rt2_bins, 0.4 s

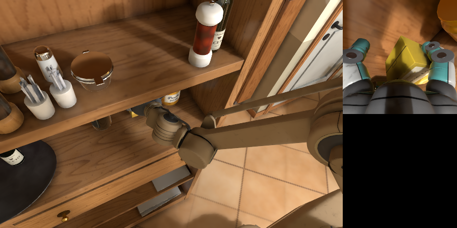R 727 291 127, 97 0 -26, -26 0 -97, 105, tips 0 -72 120, 50 29 122, -50 29 122. Camera 242 461 714, 48 -31 -82, -46 -89 7

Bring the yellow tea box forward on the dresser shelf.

0 119 128 129 128 128 128 82 128 128 128 128 128 128 128 128 128
